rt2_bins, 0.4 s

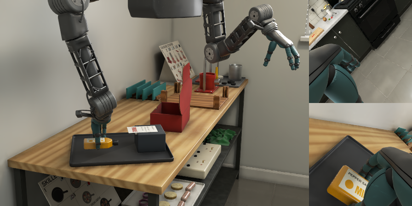R 4 -420 61, -9 7 -99, -79 60 11, 49, tips 16 14 124, 21 77 125, 4 77 125, -13 78 122. L 428 167 330, 0 0 -100, -100 0 0, 96, tips 15 12 123, 21 -106 124, 4 -106 125, -13 -107 122. Base. Camera 1115 -1362 589, -64 73 -25, 75 66 1

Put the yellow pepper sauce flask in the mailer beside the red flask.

0 125 198 173 128 127 108 164 128 128 128 128 128 128 128 128 128 128 128 128 128 128 128 128 128 128 0 128 128 128 128 128 128 128 128 128 128 128 128 128 128 128
